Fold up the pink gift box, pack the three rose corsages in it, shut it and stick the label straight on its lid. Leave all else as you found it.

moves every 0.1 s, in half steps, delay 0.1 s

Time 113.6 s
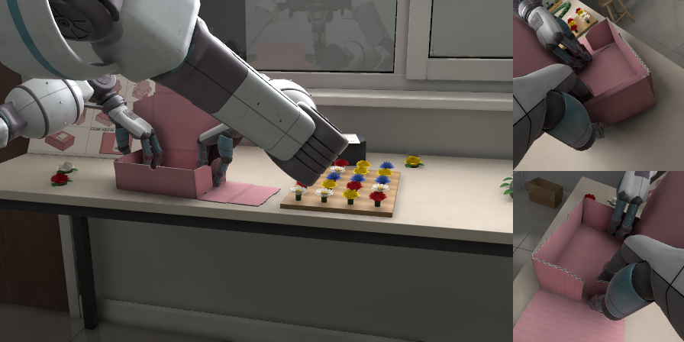C515 R471602608490597479411500545001t521547653i529569656m506567652e521556502 L417603631501600501405500530007t523447650i529422653m506415652e331564553

R499486504t501498500i500503500m500503500
R501462504t501494500i500508500m500509501
R498440501t500490500i501511500m500513502e514474510
R485424500500498500500t500491500i501510499m500512502e516472509
R467424501504498499500e510478509
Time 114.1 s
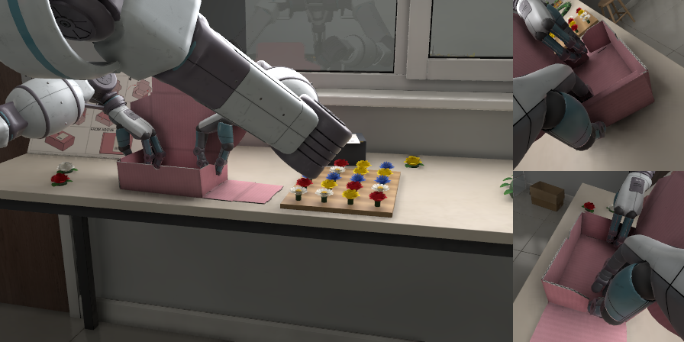C515 R469590607489597478411500545021t522537653i529578655m506580653e524552504 L417603631501600501405500530007t523446650i529422653m506415652e331564553

R435448501511496499500t500498500m500502501e498496506
R409476499515496498500m500499501e485512502
R391494498519496497500e476522504
R390494500521496497500i500499500e473520507
R388498499519494497500
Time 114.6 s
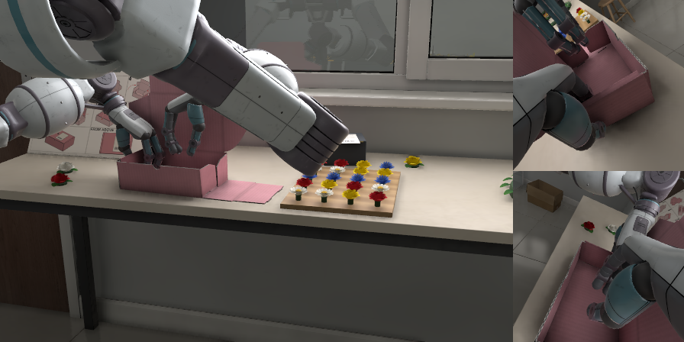C515 R450581607493599490409498542025t522535653i530581655m506581655e522552505 L417603631501600501405500530007t523446649i529422653m506415652e331564553

R392496502519494497500
R392498508515496498500
R398504518513498499500
R402508528
R410516534
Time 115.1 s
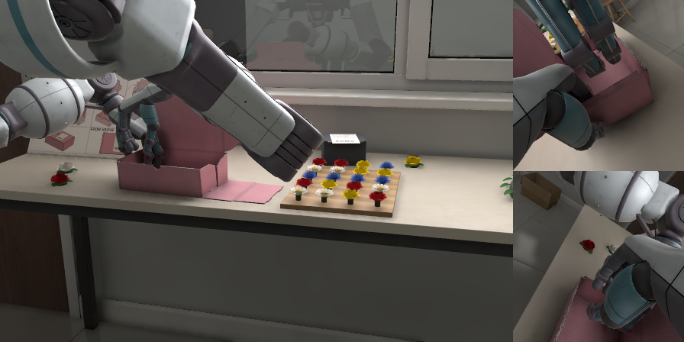C515 R422580610496600504408494538025t522535653i530580655m506581655e511557510 L417603631501600501405500530006t523446649i529422653m506415652e331564553

R439540527
R471564515
R501562502 L502528501
R515542498
R522524496
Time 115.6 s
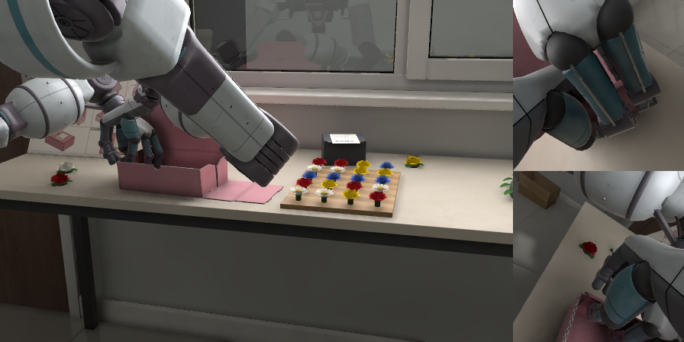C515 R413591613495600504408494538025t522535653i530580655m506581655e502561513 L417603631501600501405500530006t523446649i529422653m506415652e331564553

R524512494
R518504496
hold
hold
hold
hold
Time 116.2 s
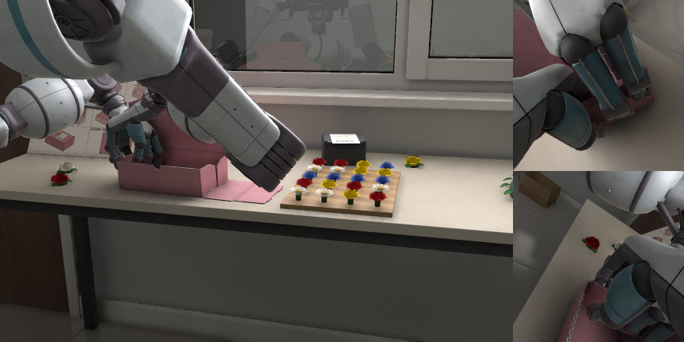C515 R416592612495600504408494538025t522535653i530580655m506581655e504562511 L417603631501600501405500530006t523446649i529422653m506415652e331564553

hold
R501506504
hold
R501506502
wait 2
R495490511500498500500
R490474516500496500500
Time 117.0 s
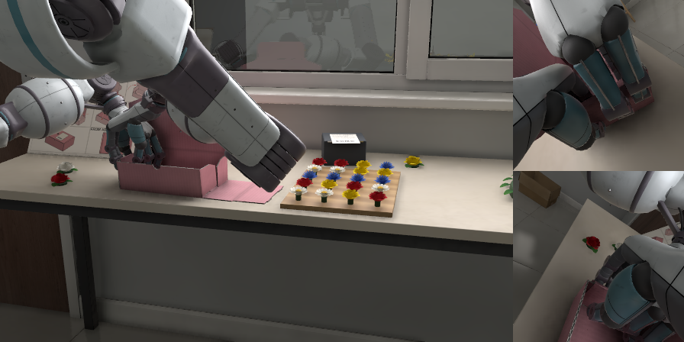C515 R416592612495600504408494538025t522535653i530580655m506581655e504561512 L417603631501600501405500530006t523446649i529422653m506415652e331564553

R496454514e502472523
R509450505
R526464497
R534486490
R526500495
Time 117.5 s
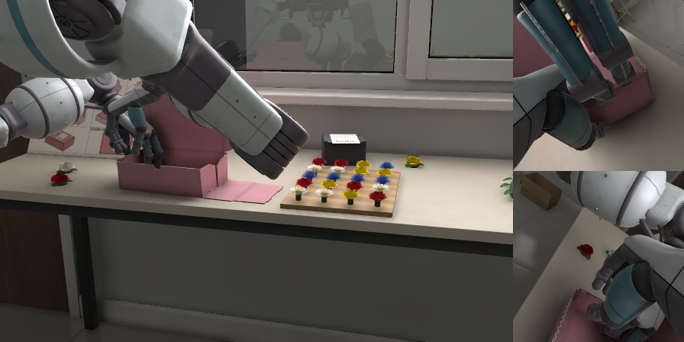C515 R419582612495600505407494536025t522535653i530580655m506581655e507557513 L417603631501600501405500530006t523446649i529422653m506415652e331564553

R510502501498498501500
hold
hold
R502508507502502499500
R506510508504502499500
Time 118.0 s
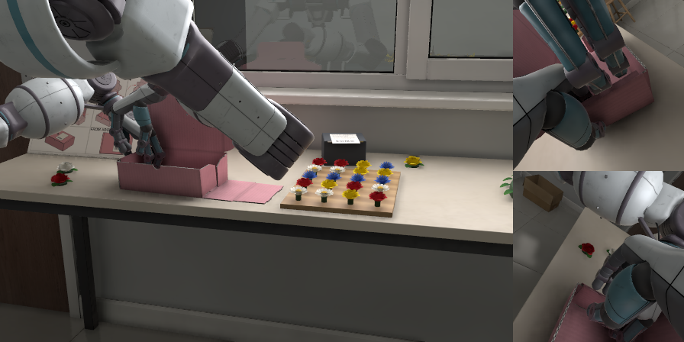C515 R420582612495600504407494536025t522535653i530580655m506581655e508557513 L417603631501600501405501530006t523445649i529422653m506415652e331564553

R504514507
R503516505 L502526501
R501522502 L502524501
R503526503 L502520501
R506532502
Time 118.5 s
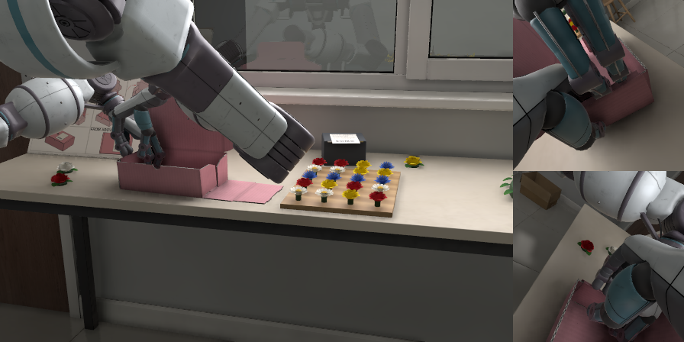C515 R420584612495600506407493536025t522535653i530581655m506581655e508558512 L417603631501600501405500530006t522445649i529422653m506415652e331564553

R506542502
R508548502
R508552500
R508552500
R508556500i501497500m500504503
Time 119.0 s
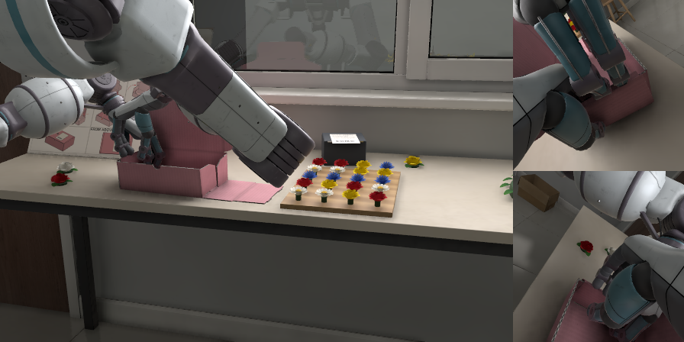C515 R420585612492599508407490536025t522535653i530582655m506578652e508560510 L417603631501600502405500530006t522445649i529422653m506415652e331564553

R508556500m500505503
Ri501496500
R508556500m500506504
hold
Ri500495500m499507505
L503516503
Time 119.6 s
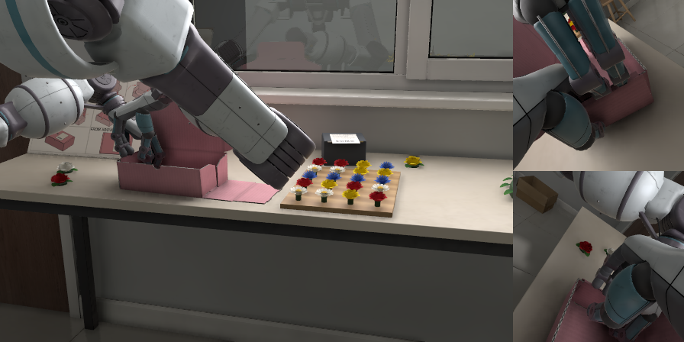C515 R420585612491599509407488536025t522535653i530583655m506578653e508560510 L417603631500600502404500530006t522446649i529423653m506415652e331564553

Ri500494500m499508505 L503514503t503482492i501517495
R508558500m499509505 L503510503
R508562500i500494499 L501508502t503483493i500516495
R508564500i500493499m499510505 L501508502m500499500
R508566500 Lm500501500
Ri500492499m499511506 Lt503483493i500516495
Lt503484494m500500501
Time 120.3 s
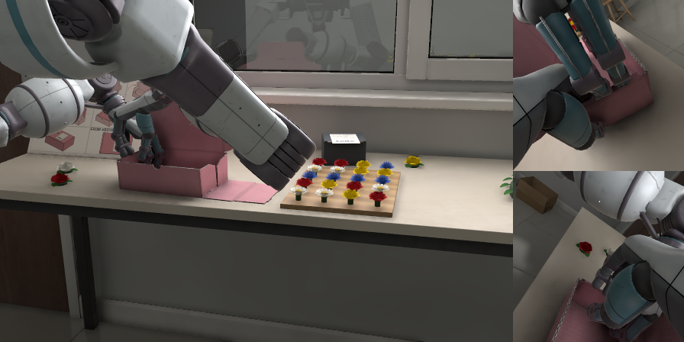C515 R420585612490599509408487536025t522535653i530582655m506578653e508560509 L417603631500600502404500530006t522446650i529422654m506415652e331564553

Rm499512506 Lt503485494i500515495
Ri500491498m499513506 Lt503486495i501515496
Lt503487495i501514496
Rm499514507 Lt503488495i500513496m500499500
Ri500490498 Lt502490496i500512496
Rm499515507 L501510502t502491497i500511497m500498500
Rm499516507 Lt502492497i500510497
Ri500489498 Lt502491497
R508562500m499517508 Lt503487495i500513496m500501500
R508542500m499518508 Lt504478490i500519493m500505499
R509518498i500488497 Lt504476489i500520493
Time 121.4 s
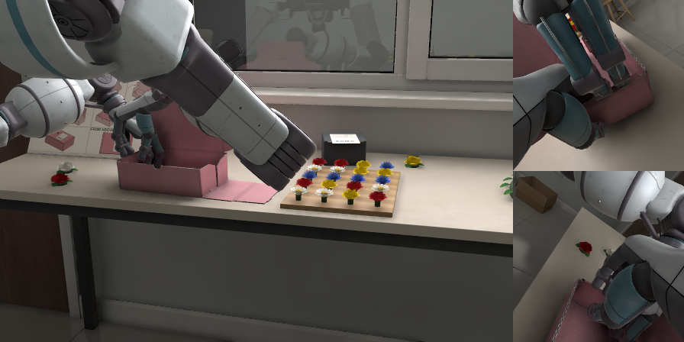C515 R421585612491599509407488536026t522535653i530584656m506579654e508560509 L417603631500600502405500530007t522446651i529423654m506414653e331564553

R503494480494500490500m499518507 Li500521493m500504499
R499474458501500490500i500485496
R485482432513500489500 L502514501i499522492
R475500423524502488500i500505501m500496498 L502518499
R473532429524502488500i500509502m501488496 L501524498
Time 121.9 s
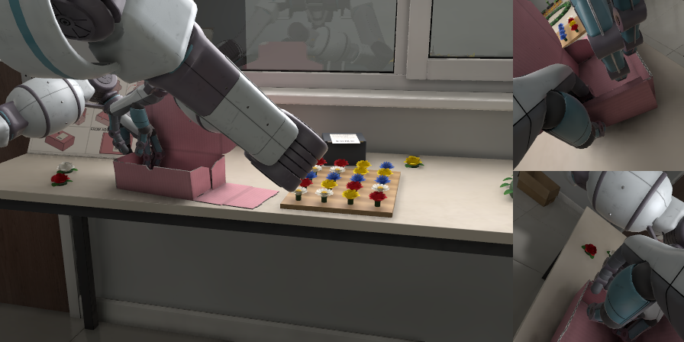C515 R420581603498599515407492536028t522535653i530570652m505596661e513560506 L417603631500600501405500530004t522445650i530423654m506417652e331564553

R482546452519502491500i500509502m501487495e517528453 L502528501
R493558481510500494500m501491496 L502528501
R501556504m500495497
R507540520
R509520527
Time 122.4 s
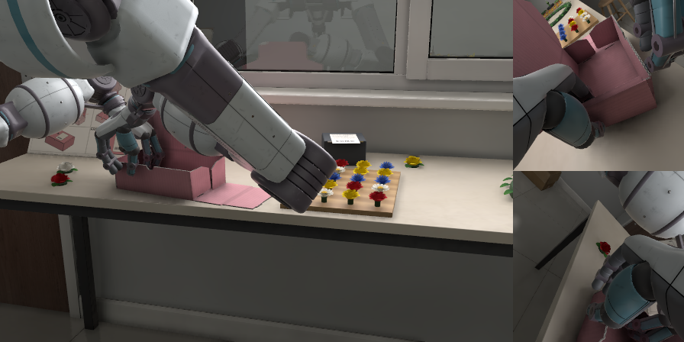C515 R417592596504596526407494536025t522535653i530580655m506580654e516567496 L417603631501600501405500530004t521445650i529423654m506417652e331564553

R511508530
R514506533
R513506528m499503502
R508506517500502500500m499504502
hold
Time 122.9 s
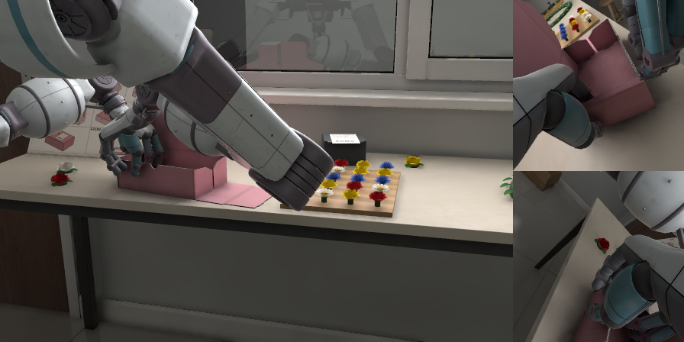C515 R418593599503596526407493535023t522535653i530580655m507577652e515566498 L418603632501600502404501530004t520445650i528423654m506417652e332564553

Rm498506503
Rm498507504
Rm497507504
R505504514500504500500m497508504
R489500503500514500500m497509504
R474488495500522500500
R477460500500518500500m498509503
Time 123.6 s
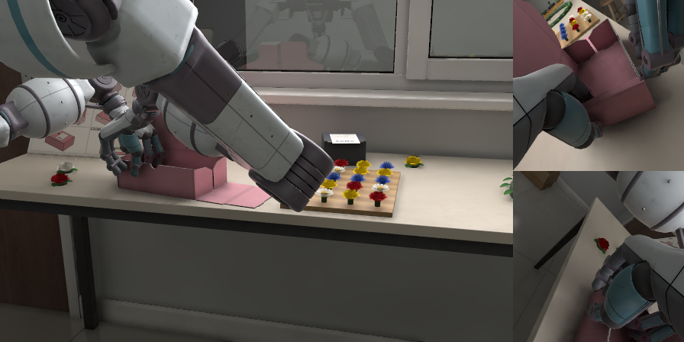C515 R417592599504596526408493538024t522535653i530580655m505579654e515567497 L418603632501600502404500529004t520445650i528423654m506417652e332564553

R491440510498508501500m500502501
R510446540488502505500m502496498
R518470565477500510500m502494498
R522488574474498514500
R518498565476498512500
